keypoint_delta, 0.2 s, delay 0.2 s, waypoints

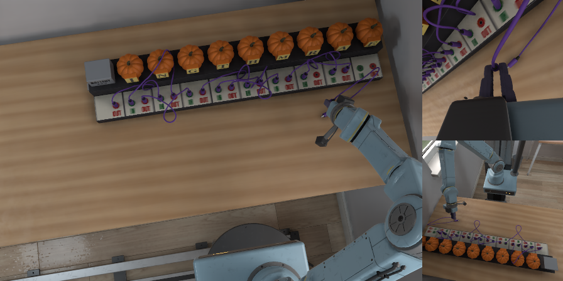R 338 1100 278, -11 84 53, 95 25 -20, 11. Base. Camera 1200, 0 99 15, 100 0 0

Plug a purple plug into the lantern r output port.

R490523533508487519490473537 B500500500
